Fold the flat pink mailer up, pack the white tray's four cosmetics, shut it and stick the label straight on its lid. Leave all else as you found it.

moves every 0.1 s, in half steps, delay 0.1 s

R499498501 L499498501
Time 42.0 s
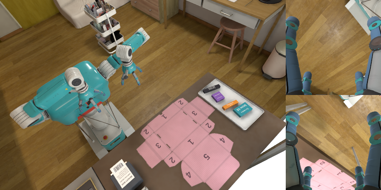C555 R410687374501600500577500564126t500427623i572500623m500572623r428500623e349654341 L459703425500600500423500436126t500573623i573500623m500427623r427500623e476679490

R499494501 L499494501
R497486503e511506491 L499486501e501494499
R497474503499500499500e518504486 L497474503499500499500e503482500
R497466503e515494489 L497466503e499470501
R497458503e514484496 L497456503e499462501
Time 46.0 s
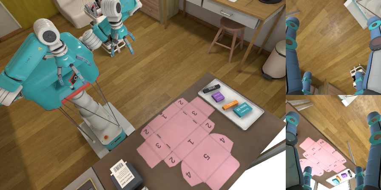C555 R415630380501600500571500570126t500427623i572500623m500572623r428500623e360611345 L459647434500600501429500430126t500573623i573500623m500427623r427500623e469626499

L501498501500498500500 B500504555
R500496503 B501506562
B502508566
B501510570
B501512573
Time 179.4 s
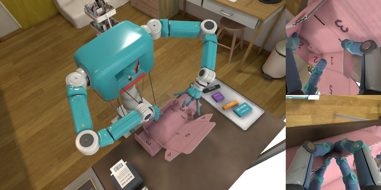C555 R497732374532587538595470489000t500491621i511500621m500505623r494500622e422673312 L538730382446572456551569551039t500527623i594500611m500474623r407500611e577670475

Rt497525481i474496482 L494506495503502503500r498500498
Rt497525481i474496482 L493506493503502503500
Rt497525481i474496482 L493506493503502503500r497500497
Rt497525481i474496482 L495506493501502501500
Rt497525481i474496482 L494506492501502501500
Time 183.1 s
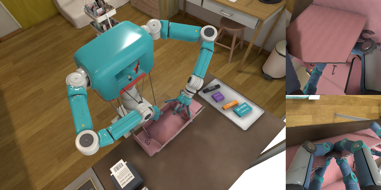C555 R497732373532587538595470489000t500491621i511500620m500505623r495500622e421673312 L524737374449572452550570552040t500527623i597500608m500473623r403500607e575672464

Li499500501r502500500
Lr502500500
L494496498497502497500r502500501
L493496499r501500499
L490496499497500497500r500500498
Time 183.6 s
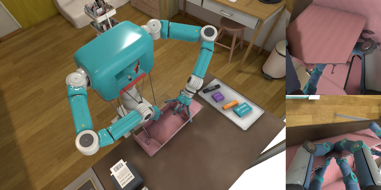C555 R497732373532587538595470489000t500491621i511500620m500505623r495500622e421673312 L524737374450572451550570552040t500527623i596500609m500473623r404500609e575671464

L489498498496498496500r499500497
L487498499496498496500r498500497e499488492
L487498499494498498500r498500496e499486492
L489500498493496496500r497500496e499490492
L489502498493496493500r498500497
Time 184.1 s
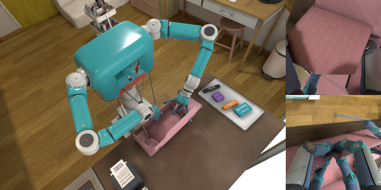C555 R497732373532587538595470489000t500491621i511500620m500505623r495500622e421673312 L523737374454571446548571552039t500526623i596500609m500473623r403500608e576669463

L490500496494496495500r498500496
L490500496494498498500t500503501r497500496
Lr497500495
L493500496497500497500t500503501r497500495
L493500496t500503501r496500494
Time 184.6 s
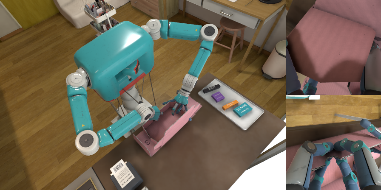C555 R497732373531587538595471489000t500491621i511500620m500505623r495500622e421673312 L522738374457571443549571551039t500525623i596500609m500473623r402500607e576668463

Lt500504501r496500494
Lr495500493
Lt500504501r495500493
Lr495500493
Lt500504502i500500499r496500494
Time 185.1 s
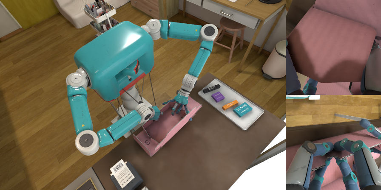C555 R497732373531587538595471489000t500491621i511500620m500505623r495500622e421673312 L522738374457570443550571550040t500526622i596500609m500473623r399500603e576668463

Lr497500495
Lt500504502r498500495
Li501500500r498500496
Lr498500496
Lt500504502r498500496
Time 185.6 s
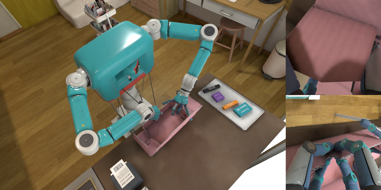C555 R497732373531587538595471489000t500491621i511500620m500505623r495500622e421673312 L522737374458571443550570551040t500527623i597500608m500473623r398500603e576668463

Lr498500497
L494502498500498503500r499500497
L493500499i497500503r499500497
L492500501502498504500r499500497
L489500501r499500497
L489500501501496501500t500504501r499500497
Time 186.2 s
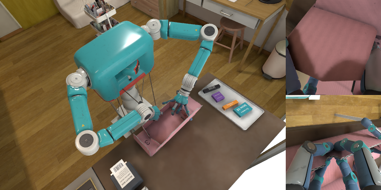C555 R497732373531587538595471489000t500491621i511500620m500505623r495500622e421673312 L522737374457570443549571551040t500527623i598500607m500473623r398500603e576668463

L489502501500496500500i497500502r499500497
L489504498r499500497
L489506498499498499500r499500498
L489508498497498497500i498500501r499500498
L490510496496498499500i500500501r499500498
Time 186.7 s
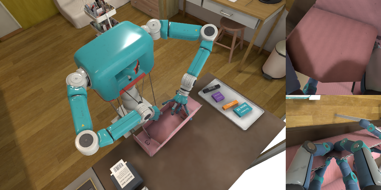C555 R497732373531587538595471489000t500491621i511500620m500505623r494500622e421673312 L521738374459570442550571551040t500527622i595500609m500473623r399500603e576669464

Li502500499r499500498
L490508496497500500500t500506503r499500497
Lr499500497
Li501500499r499500497
L488508495499498501500t500507503r499500497
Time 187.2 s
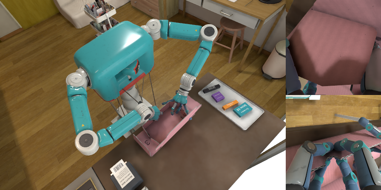C555 R497732373531587538595471489000t500491621i511500620m500505623r494500622e421673312 L521738374460570441551570550039t500526622i597500608m500473623r399500604e576670464

Li501500499r499500497
Lt500508503i501500499r499500497
Lr499500497
L488508495497500503500r499500497
L488508495497502503500t500509504r499500497
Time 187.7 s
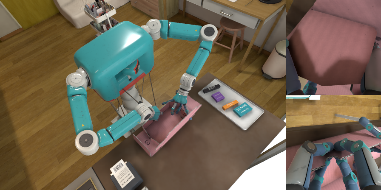C555 R497732373531587538595471489000t500491621i511500620m500505623r494500622e421673312 L521738374460570441551570550039t500526622i598500607m500473623r399500604e576670464

L488508495499504501500r499500497
L490508496500504503500i498500501r499500497e496498486
L490510496502506504500t500510503r499500497
L490510496503506505500r499500497
L491508495505506507500t500511503i499500501r500500498
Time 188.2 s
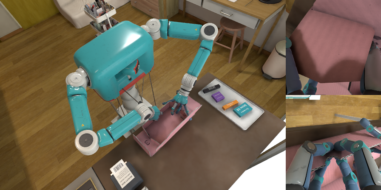C555 R497732373531587538595471489000t500491621i511500620m500505623r495500622e421673312 L521738374457571444552570549039t500525623i595500610m500473623r398500603e576667462

L490508496506506508500i499500501r501500499
L490508496503506505500r502500500
L489508498499506501500i500500499r502500501
L487510499496504499500t500511502r503500501e498500490
L487510499494504498500r503500502e498500490
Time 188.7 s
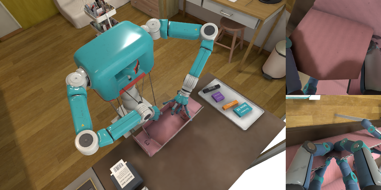C555 R497732373531587538595471489000t500491621i511500620m500505623r495500622e421673312 L521738374455570445552571548039t500526623i594500611m500473623r397500601e575665461

L487508499497506497500r503500502
L489508501497506497500i504500496r503500502
Lt500512503r504500502
Lr504500502
Lt500513503i505500495r503500502
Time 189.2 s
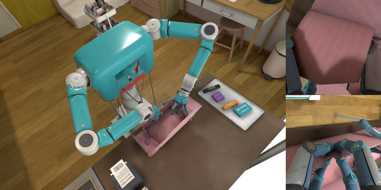C555 R497732373531587538595471489000t500491621i511500620m500505623r495500622e421673312 L521738374456570443553571546038t500525622i594500610m500473623r398500603e575665461

Li505500495r504500502
Li505500494r504500502
L493506499i505500494r504500502
L497502497503506500500t500514503i504500496r504500503
L507498498506506500500i503500497r504500503
L514496499507506501500i502500498r504500502
L523496499509508502500r502500501e500506503
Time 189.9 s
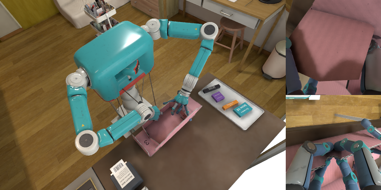C555 R497732373531587538595471489001t500491621i510500620m500505623r495500622e421673312 L522737374455570445553571547041t500527623i596500609m500473623r400500604e575664461

L527496500512514505500t500509502r501500499e500516506
L528498498513520509500t500507501r500500499e499532504
L527500500513522512500t500504501r498500497
L528500498513524512500t500503501r498500498
L525500498515524510500t500501500
